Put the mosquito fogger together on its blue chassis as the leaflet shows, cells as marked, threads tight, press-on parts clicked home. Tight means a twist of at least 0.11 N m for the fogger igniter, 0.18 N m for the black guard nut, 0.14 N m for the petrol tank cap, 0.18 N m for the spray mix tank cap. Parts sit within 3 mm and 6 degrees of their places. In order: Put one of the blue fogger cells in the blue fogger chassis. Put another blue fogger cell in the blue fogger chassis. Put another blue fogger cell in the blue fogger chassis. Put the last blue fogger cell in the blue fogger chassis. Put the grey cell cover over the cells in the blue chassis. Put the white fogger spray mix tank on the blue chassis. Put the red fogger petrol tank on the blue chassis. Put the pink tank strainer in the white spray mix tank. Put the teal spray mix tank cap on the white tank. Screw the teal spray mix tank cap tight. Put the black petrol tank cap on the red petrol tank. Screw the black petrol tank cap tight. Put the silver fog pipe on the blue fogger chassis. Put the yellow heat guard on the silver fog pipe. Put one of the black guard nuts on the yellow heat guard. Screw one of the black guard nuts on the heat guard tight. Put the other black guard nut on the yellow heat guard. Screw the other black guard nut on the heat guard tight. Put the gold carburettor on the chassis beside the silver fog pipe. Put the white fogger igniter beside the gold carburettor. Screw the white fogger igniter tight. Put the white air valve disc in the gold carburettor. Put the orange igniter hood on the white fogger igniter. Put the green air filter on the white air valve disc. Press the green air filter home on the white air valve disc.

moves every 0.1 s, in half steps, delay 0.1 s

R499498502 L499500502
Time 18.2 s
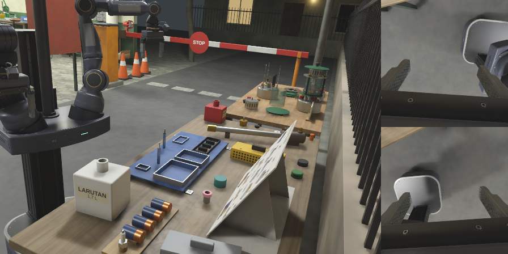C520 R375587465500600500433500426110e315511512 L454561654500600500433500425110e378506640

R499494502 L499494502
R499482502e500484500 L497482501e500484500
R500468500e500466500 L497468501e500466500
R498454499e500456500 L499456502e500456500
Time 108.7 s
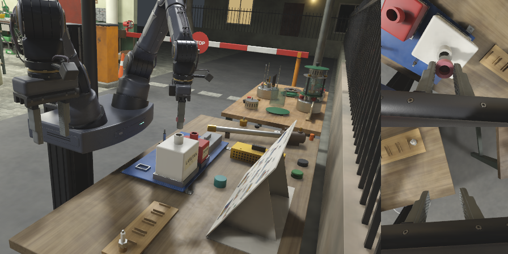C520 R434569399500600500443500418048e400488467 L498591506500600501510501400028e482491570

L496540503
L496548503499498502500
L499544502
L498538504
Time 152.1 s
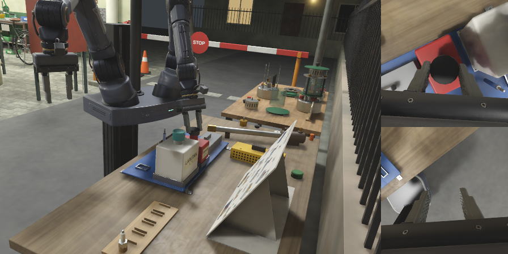C520 R409569470500600500418500443048e400488544 L512613537521593470419500442045e486496600

hold
hold
L501506503499500502500
hold
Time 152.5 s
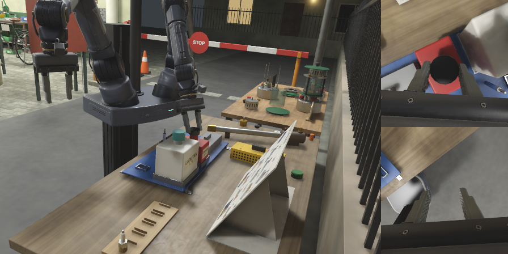C520 R409569470500600500418500443048e400488544 L512613537524592467419500442045e482496600

hold
L499498506490500493500
L498492508480500487500
L498492508483500489500
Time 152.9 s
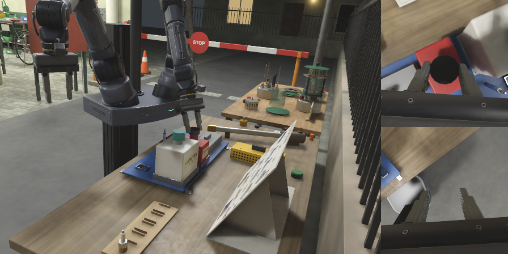C520 R410569469500600500418500443048e400488544 L512613537526589463419500442045e480496600

L500498504
L502504501
L503504499
L501502498
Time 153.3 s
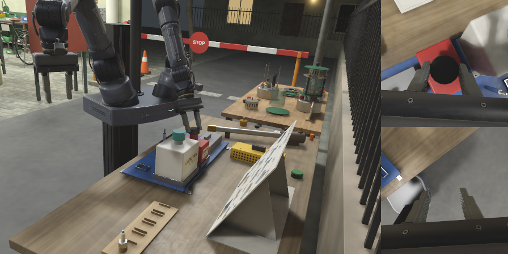C520 R410569469500600500418500443048e400488544 L512613538529586458419499442045e473497600

L501500498502500501500
L502502501508500506500
L502502501512500511500
L501500503513500509500
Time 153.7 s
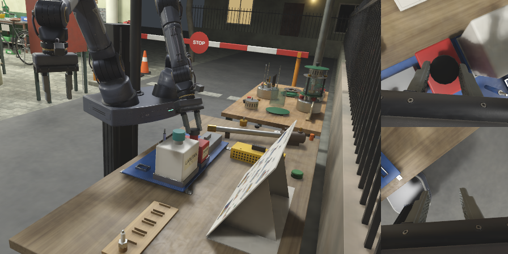C520 R409569469500600500418500443048e400488544 L513613537527588462419499441045e476497600

L500500504510500507500
L498500504
hold
hold
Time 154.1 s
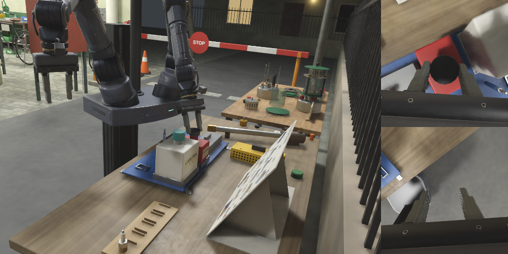C520 R409569469500600500418500443048e400488544 L513614537523592467419499442045e483496600

hold
hold
hold
L500500504
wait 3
L501502503
L501504503
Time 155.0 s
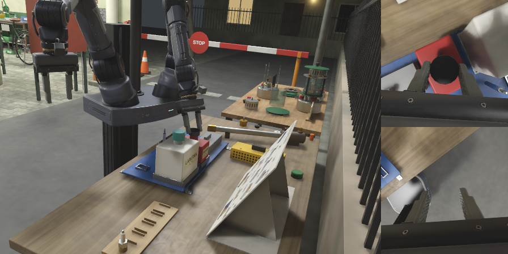C520 R409569469500600500418500443048e400488544 L513614537523591467419499442045e483496600

hold
hold
L501502503502500501515
hold
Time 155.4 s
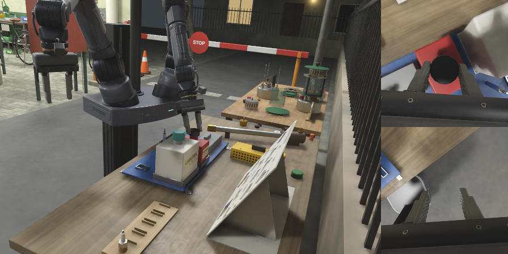C520 R409569470500600500418500443048e400488544 L513614537523591467419499442045e483497599

L501502503500500500500
hold
hold
hold
hold
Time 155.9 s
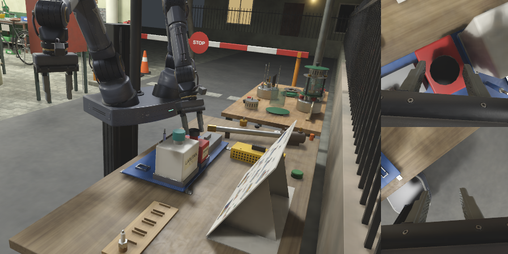C520 R409569469500600500418500443048e400488544 L513615537523592467419500442060e483497599

L499502502518500514500
L498504504536500526500
L503502504544500532500
L500500504544492532500
